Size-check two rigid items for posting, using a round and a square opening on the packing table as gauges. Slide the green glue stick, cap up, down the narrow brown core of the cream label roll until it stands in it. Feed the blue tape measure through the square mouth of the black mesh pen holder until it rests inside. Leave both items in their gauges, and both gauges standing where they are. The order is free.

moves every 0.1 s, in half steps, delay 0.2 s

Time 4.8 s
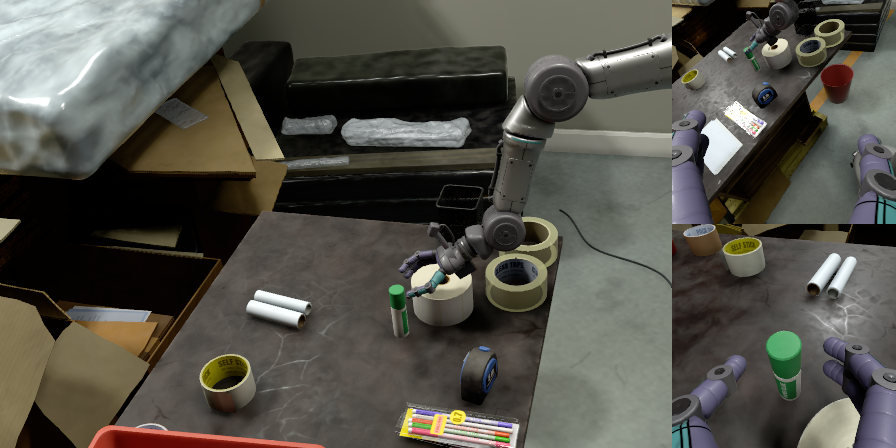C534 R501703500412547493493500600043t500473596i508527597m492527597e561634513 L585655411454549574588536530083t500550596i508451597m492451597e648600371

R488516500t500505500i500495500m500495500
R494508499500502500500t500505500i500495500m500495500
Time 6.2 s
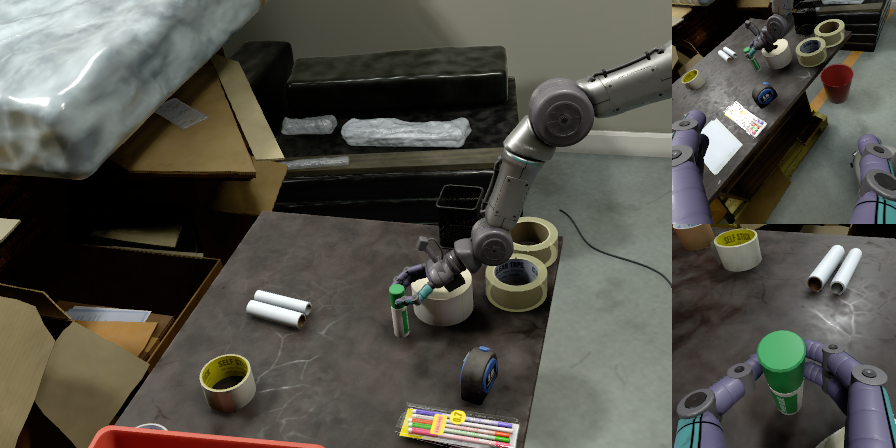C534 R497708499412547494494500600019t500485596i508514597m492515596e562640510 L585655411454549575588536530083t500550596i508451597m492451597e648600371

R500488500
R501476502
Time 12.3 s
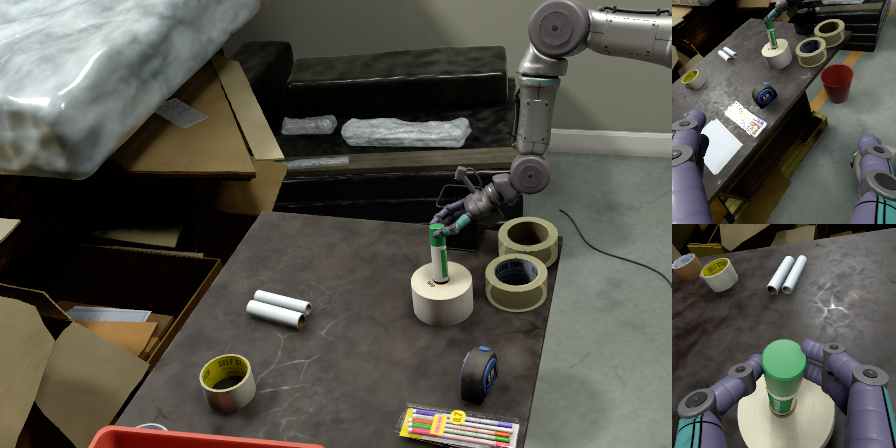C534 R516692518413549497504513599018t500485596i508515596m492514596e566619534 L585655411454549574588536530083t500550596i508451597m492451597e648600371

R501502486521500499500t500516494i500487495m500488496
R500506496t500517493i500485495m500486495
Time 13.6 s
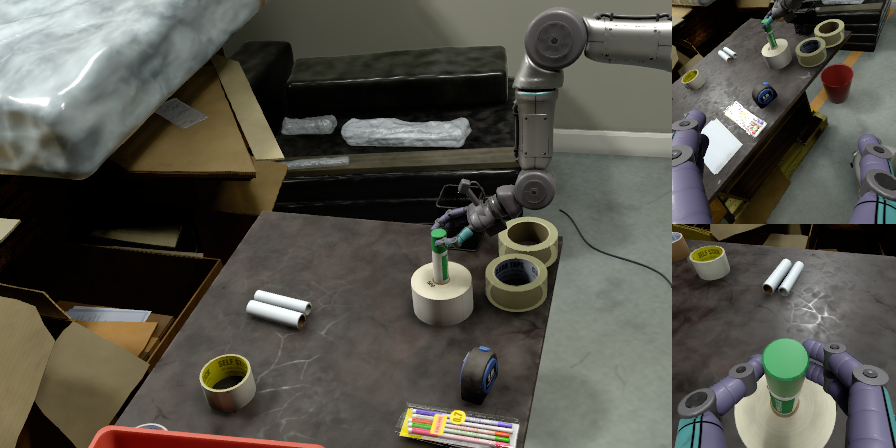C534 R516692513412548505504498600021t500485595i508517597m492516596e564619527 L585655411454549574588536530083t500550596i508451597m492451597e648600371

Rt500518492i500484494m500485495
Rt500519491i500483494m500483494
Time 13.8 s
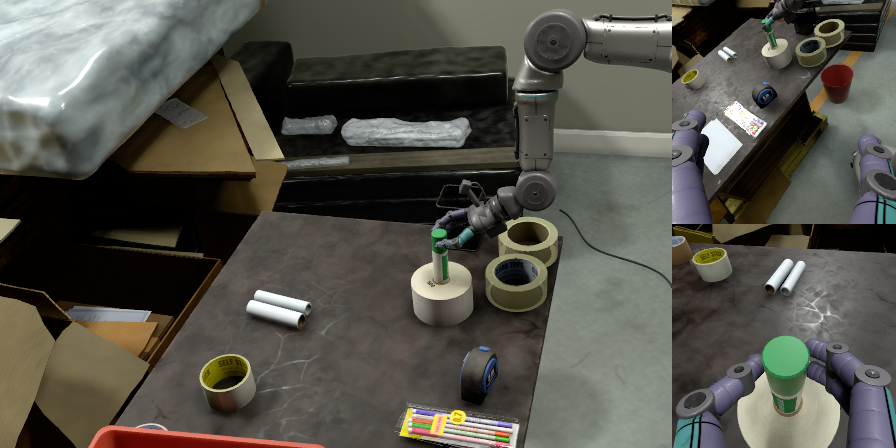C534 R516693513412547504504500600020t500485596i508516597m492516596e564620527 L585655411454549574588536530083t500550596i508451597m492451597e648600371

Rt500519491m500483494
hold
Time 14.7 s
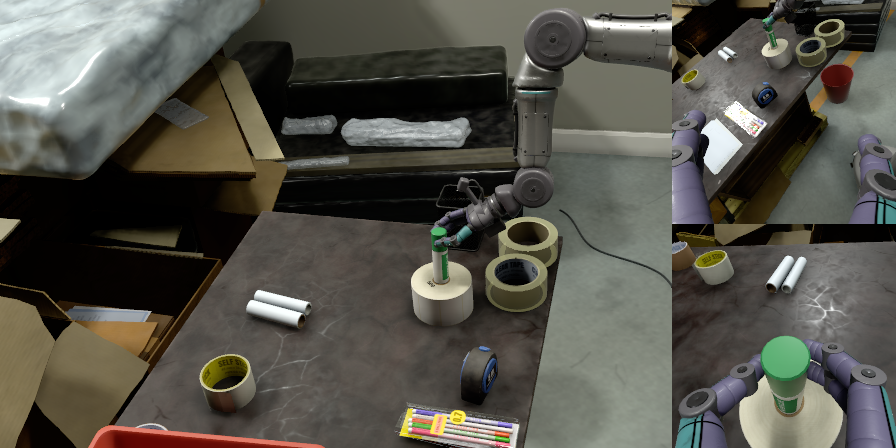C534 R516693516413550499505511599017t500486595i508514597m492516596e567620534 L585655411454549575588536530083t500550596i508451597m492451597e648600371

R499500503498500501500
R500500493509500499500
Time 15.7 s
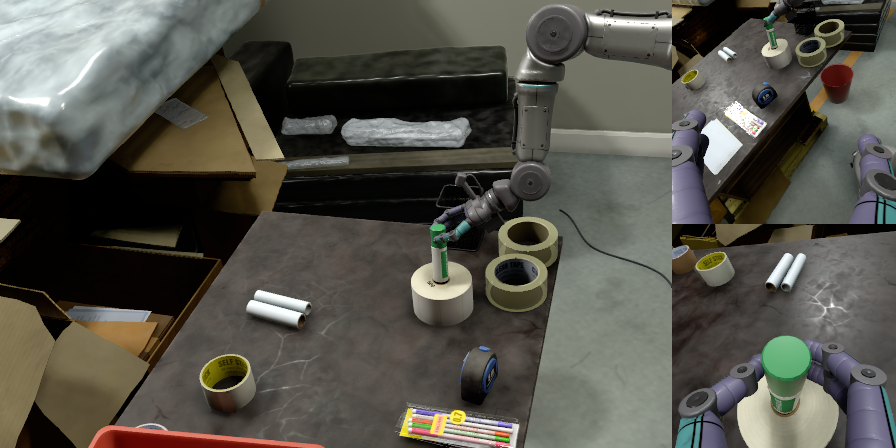C534 R516693516413550499505510599017t500486595i508514597m492515596e566620533 L585655411454549575588536530083t500550596i508451597m492451597e648600371

R499500491516500500500
R501502490514500501500
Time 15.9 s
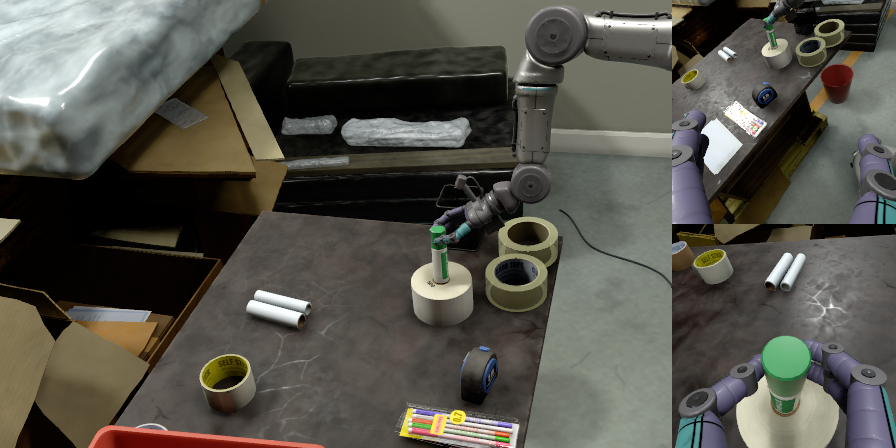C534 R516693515414551502505505600017t500486595i508514597m492515596e565619530 L585655411454549574588536530083t500550596i508451597m492451597e648600371

R499502491512500500500
R499502494507500500500
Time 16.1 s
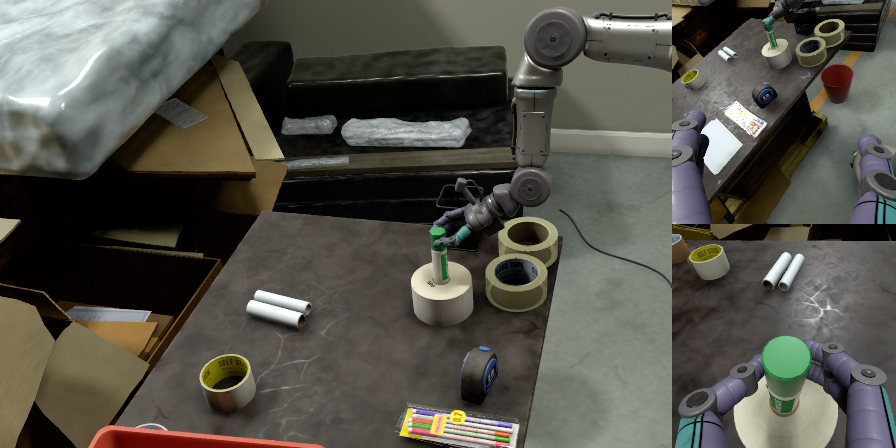C534 R516693515414551504505500600017t500486595i508514597m492515596e564619528 L585655411454549574588536531083t500550596i508451597m492451597e648600371

R500504496
R501506497
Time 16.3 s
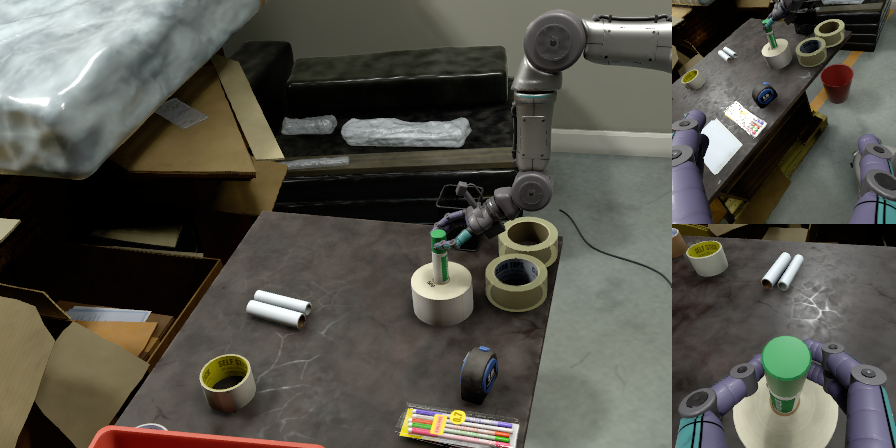C534 R515694513414550506505496600017t500486595i508514597m492515596e563620526 L585655411454549575588536530083t500550596i508451597m492451597e648600371

hold
hold
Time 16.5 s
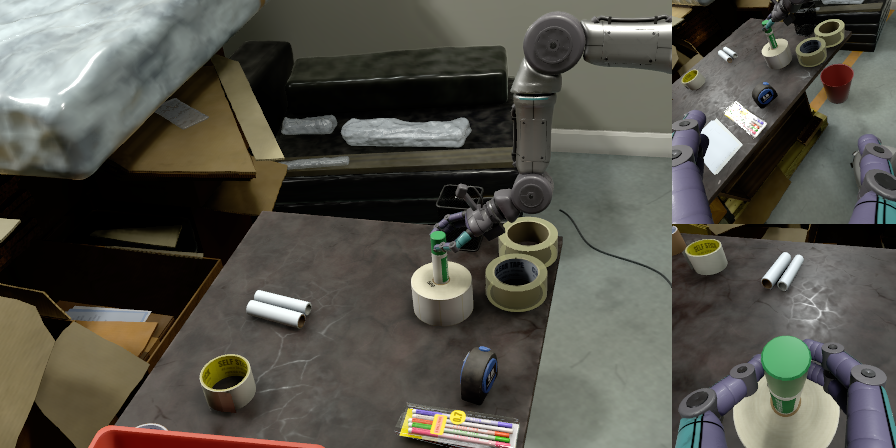C534 R515694513414550506505496600017t500486595i508514597m492515596e563620525 L585655411454549575588536530083t500550596i508451597m492451597e648600371

hold
R500506500
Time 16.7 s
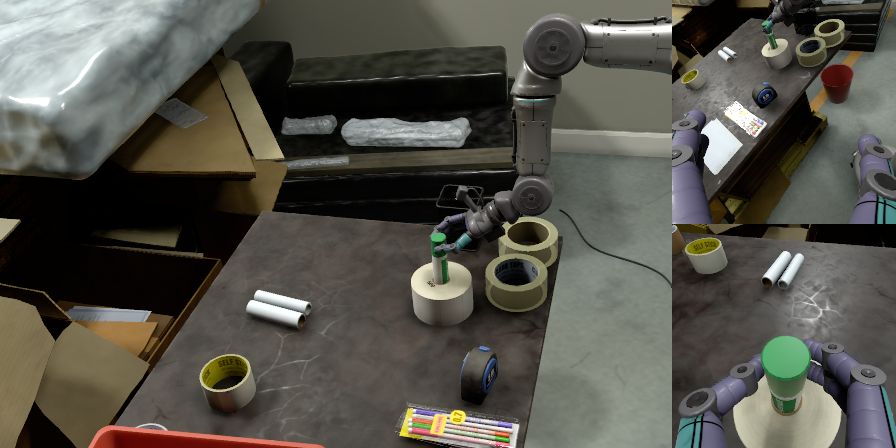C534 R515694513414550506505496600017t500486595i508514597m492515596e563620525 L585655411454549574588536530083t500550596i508451597m492451597e648600371

R500512500497500499500
R500520500
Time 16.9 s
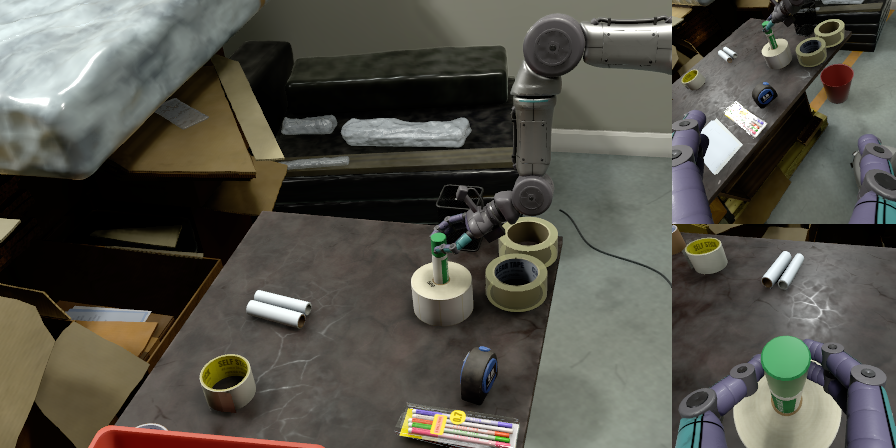C534 R515695513414550506505496600017t500486595i508514597m492515596e563621525 L585655411454549574588536530083t500550596i508451597m492451597e648600371

R500530500497500499500
R500536500
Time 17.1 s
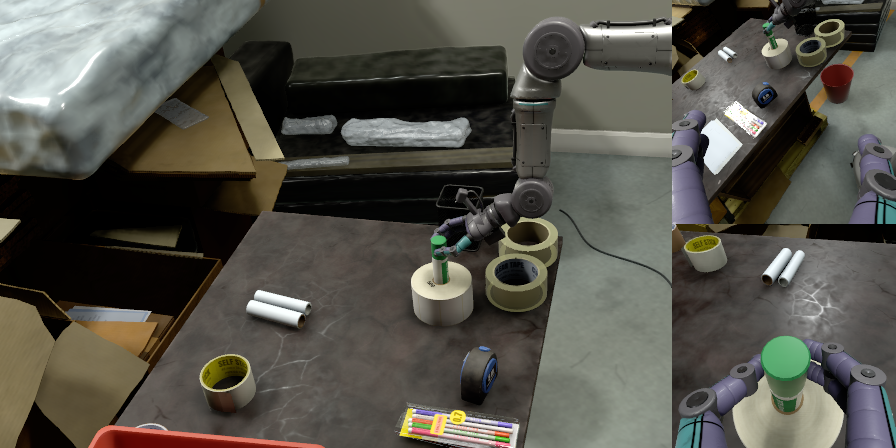C534 R515698513414551506505498600017t500486595i508514597m492515596e563623525 L585655411454549574588536530083t500550596i508451597m492451597e648600371

R500536500
R500532500
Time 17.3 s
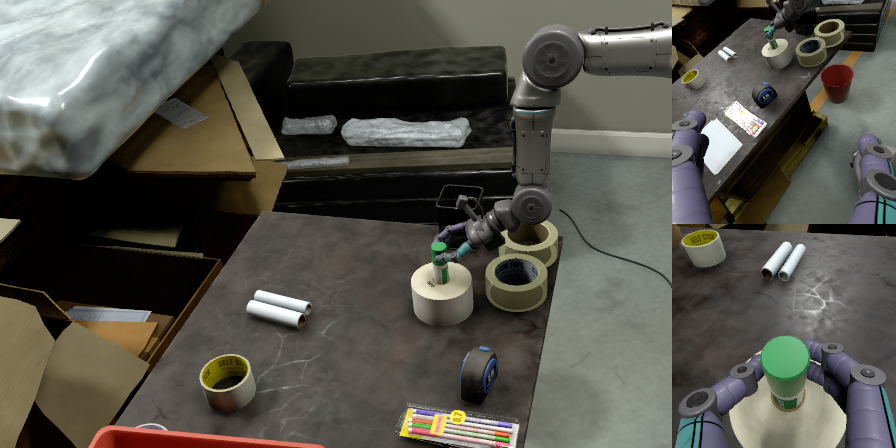C534 R515701513414551505505498600017t500486595i508514597m492515596e562626524 L585655411454549574588536530083t500550596i508451597m492451597e648600371

R500526500
R500518500
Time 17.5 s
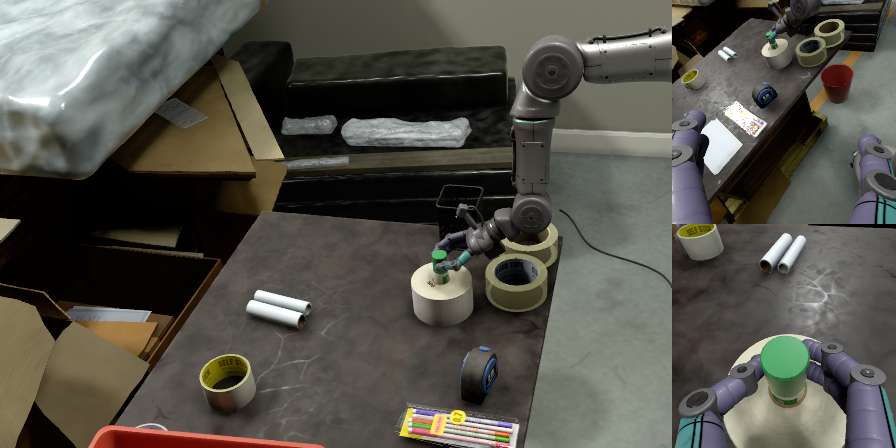C534 R515705513414551505505498600017t500486595i508514597m492515596e562630523 L585655411454549574588536530083t500550596i508451597m492451597e648600371

R500510500
hold
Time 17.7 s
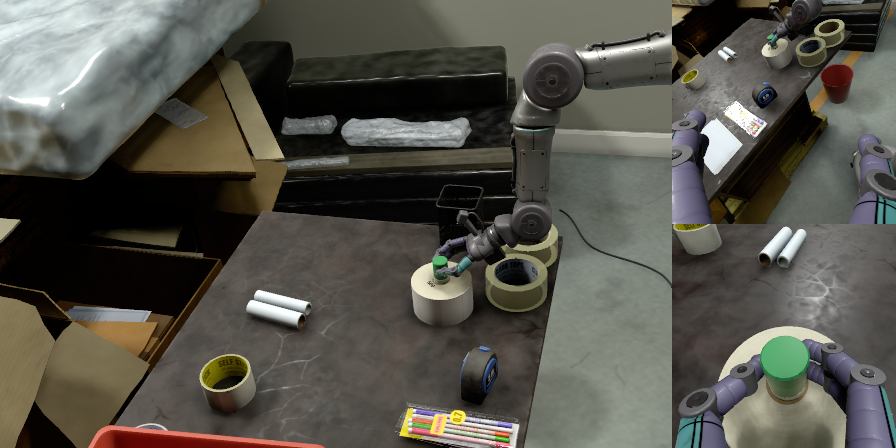C534 R515707513414551505505498600017t500486595i508514597m492515596e562632522 L585655411454549574588536530083t500550596i508451597m492451597e648600371

hold
hold
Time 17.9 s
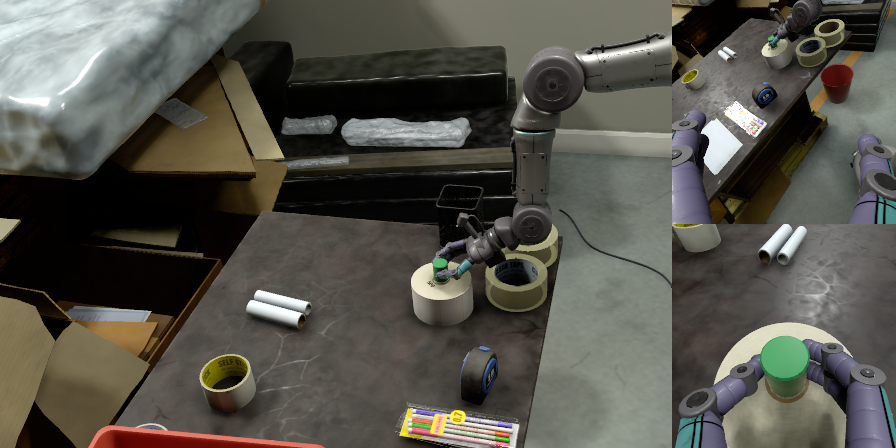C534 R515708513414551505505498600017t500486595i508514597m492515596e562632522 L585655411454549574588536530083t500550596i508451597m492451597e648600371

R500498500t500510496i500493497m500491497
Rt500501500i500499500m500499500
Rt500499500i500501500m500501500
R500498500
Rt500500499i500501500m500501500
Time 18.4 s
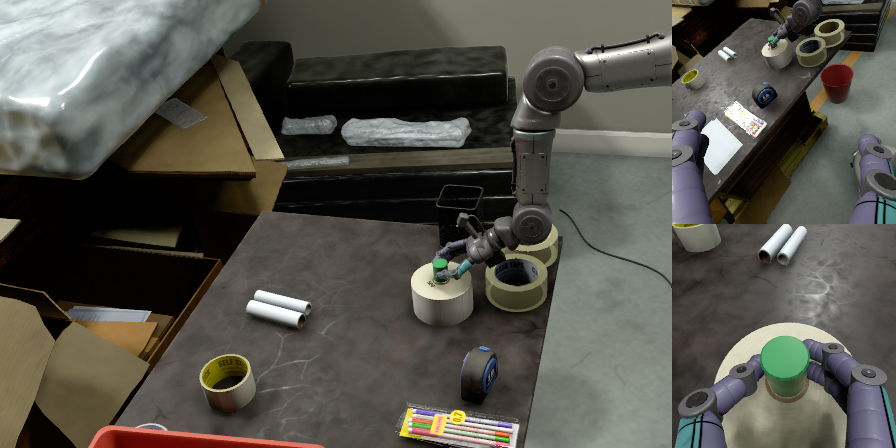C534 R515707513414551505505498600020t500484596i508515597m492517596e562632522 L585655411454549574588536530083t500550596i508451597m492451597e648600371

Rt500499500m500501500
Rt500495500i500505500m500505500
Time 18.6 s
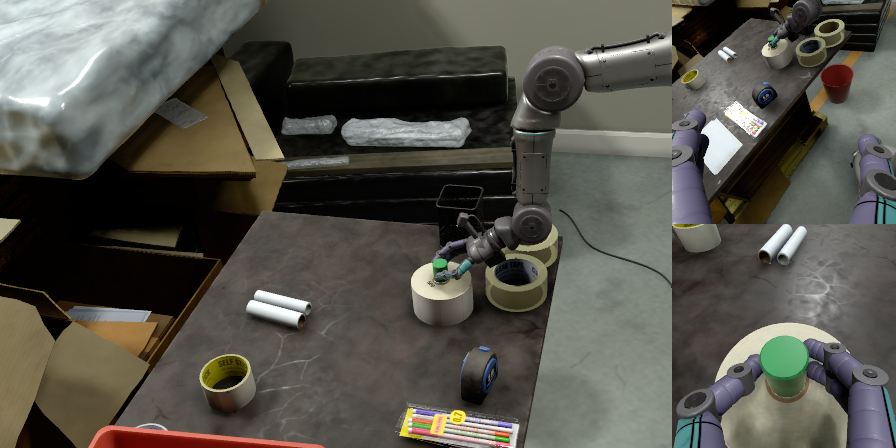C534 R515707513414551505505498600021t500484596i508516597m492517596e562632522 L585655411454549574588536530083t500550596i508451597m492451597e648600371

Rt500490500i500509499m500508500
R501498502t500489500i500511499m500511500
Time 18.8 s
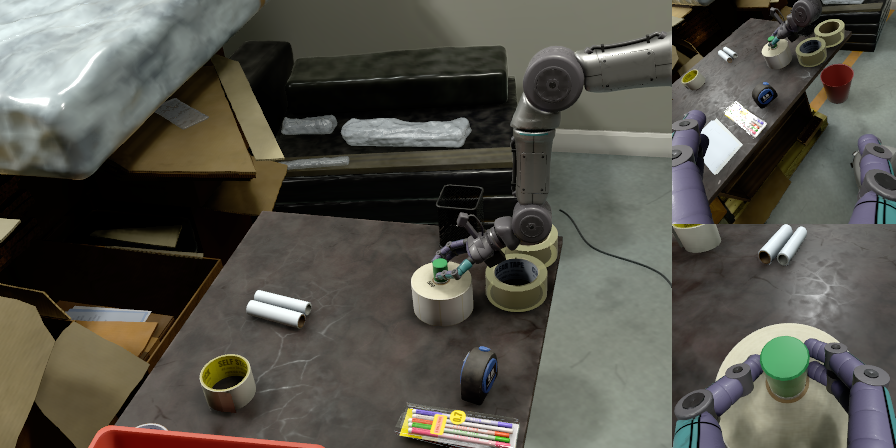C534 R515707513414551505505498600023t500483595i508517597m492518596e562632522 L585655411454549574588536530083t500550596i508451597m492451597e648600371

R503494501i500509500m500507500
R506486499i500505500
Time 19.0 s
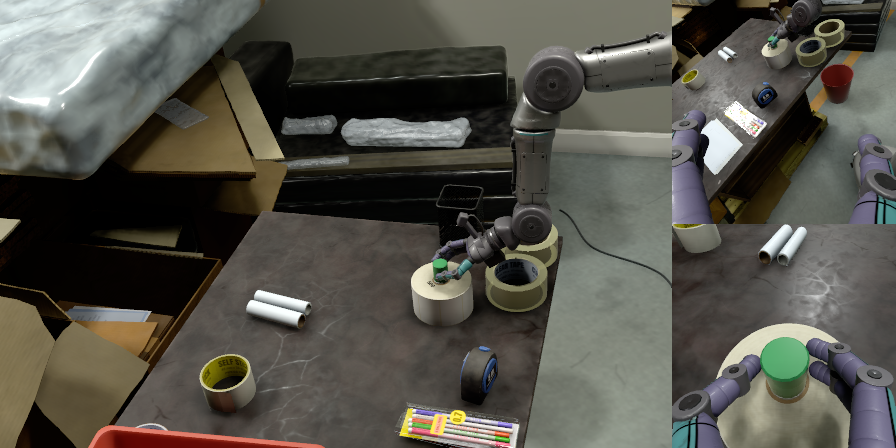C534 R515707513414551505505498600033t500478596i508521597m492522597e562632522 L585655411454549574588536530083t500550596i508451597m492451597e648600371

R511474498
R515458498500498500500
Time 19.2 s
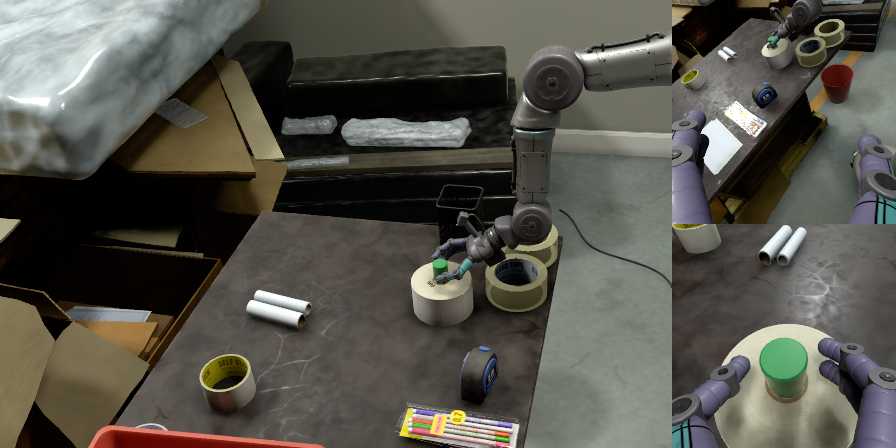C534 R516706513414551505505498600043t500473596i508527597m492527597e562630522 L585655411454549574588536530083t500550596i508451597m492451597e648600371

R518452491502490499500t500496500i500503500m500503500
R520456479501482494500t500493500i500506500m500507500
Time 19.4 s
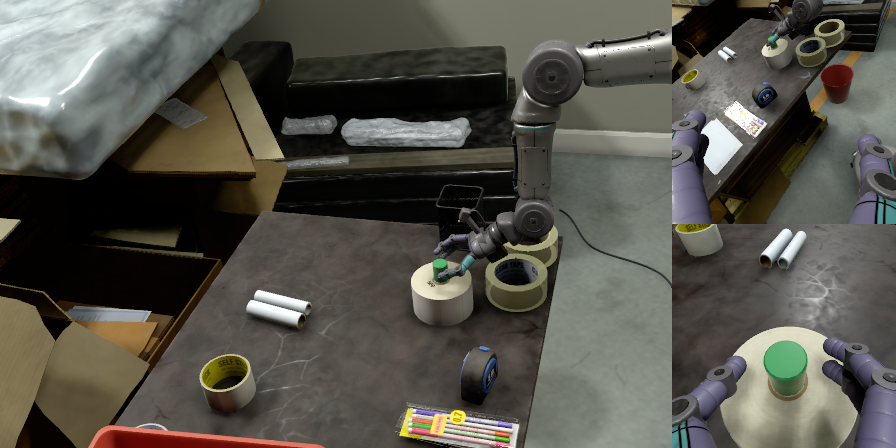C534 R517703513414551505505498600044t500472595i508528597m492527597e562626524 L585655411454549575588536530083t500550596i508451597m492451597e648600371

R519468462502468492500t500493500i500507500m500507500e504460507
R518482449503454489500e503470501
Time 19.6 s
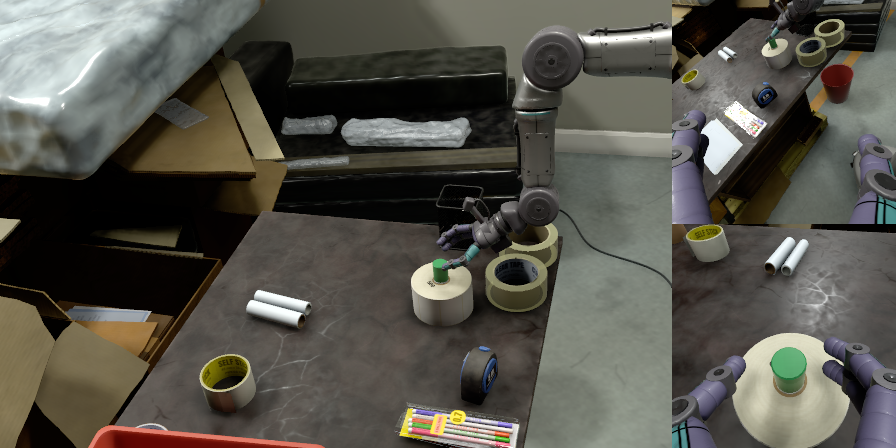C534 R519698511414552501500497600047t500470596i508529597m492529597e563621526 L585655411454549574588536530083t500550596i508451597m492451597e648600371

R519496439503446489500m500503500e502480499
R521506435502442492500e499496494
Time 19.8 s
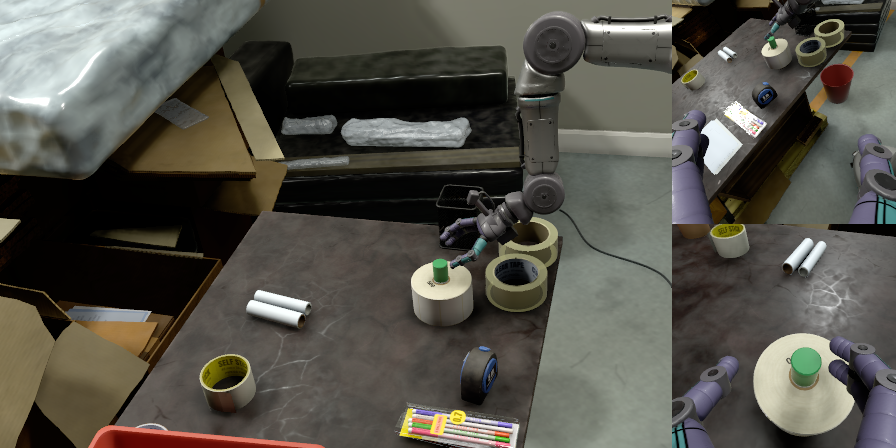C534 R521695506417555490486497599056t500466596i508533597m492533597e563618526 L585655411454549575588536530083t500550596i508451597m492451597e648600371

R521512435499440494500
R520518436498442497500
